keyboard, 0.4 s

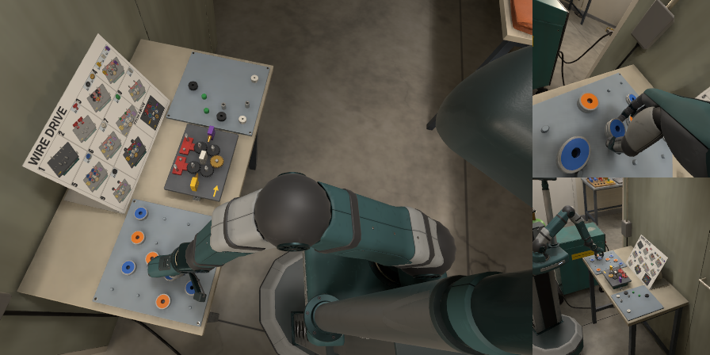R -214 939 115, 0 100 0, -100 0 1, 20, tips 15 23 124, 15 72 125, 6 44 66. Base. Camera 1827, 4 92 39, 100 -5 0

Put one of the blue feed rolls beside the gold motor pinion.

> d15 r44 w56 e6 x15 middle 0 0 -1
